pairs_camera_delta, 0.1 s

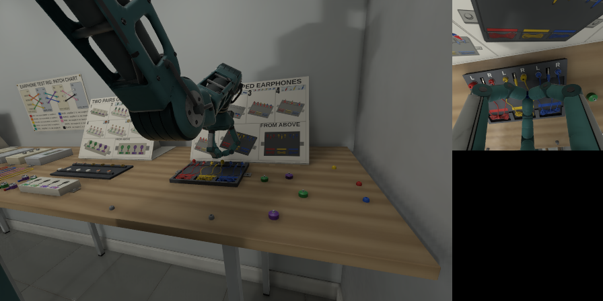R -15 20 651, 9 95 30, 54 21 -82, 6, tips 0 -12 135, 10 6 135, -10 6 135. Base. Camera 255, -10 -95 -30

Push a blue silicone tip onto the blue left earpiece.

position x=+25 y=-3 z=+1 rotation rx=+0.1 ry=+2.5 rz=+0.3 grip=-6 thumb thumb_x=+0 thumb_y=+2 thumb_z=-1 index index_x=-3 index_y=-2 index_z=-2 middle middle_x=+3 middle_y=-2 middle_z=-2 | base forward=+0 left=+0 turn_left=+0.0
